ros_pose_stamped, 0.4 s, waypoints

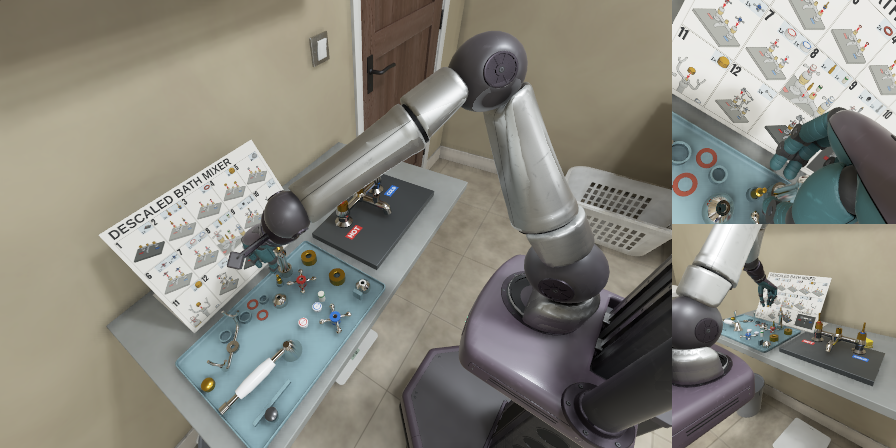R 555 275 957, 0 0 -100, 100 1 0, 23, tips 15 28 124, 23 66 125, 6 65 125, -10 40 66, -21 39 59. Base. Camera 121 470 1504, 50 -50 -71, -76 -65 -9
pose: {position: {x: 0.5546, y: 0.2749, z: 0.9573}, orientation: {x: 0.704, y: 0.710, z: -0.001, w: 0.001}}
gripper: {position: 0.0230}
thumb: {thumb_x: 0.0145, thumb_y: 0.0276, thumb_z: 0.1242}
index: {index_x: 0.0235, index_y: 0.0657, index_z: 0.1253}
middle: {middle_x: 0.0059, middle_y: 0.0655, middle_z: 0.1250}
ring: {ring_x: -0.0096, ring_y: 0.0400, ring_z: 0.0660}
little: {little_x: -0.0213, little_y: 0.0393, little_z: 0.0591}
base: {forward: 0.0000, left: 0.0000, turn_left: 0.000}

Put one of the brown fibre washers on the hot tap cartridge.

pose: {position: {x: 0.5482, y: 0.3385, z: 0.9056}, orientation: {x: 0.713, y: 0.701, z: -0.001, w: 0.001}}
thumb: {thumb_x: 0.0146, thumb_y: 0.0275, thumb_z: 0.1242}
index: {index_x: 0.0234, index_y: 0.0658, index_z: 0.1253}
middle: {middle_x: 0.0059, middle_y: 0.0650, middle_z: 0.1243}
ring: {ring_x: -0.0097, ring_y: 0.0401, ring_z: 0.0652}
little: {little_x: -0.0211, little_y: 0.0393, little_z: 0.0592}
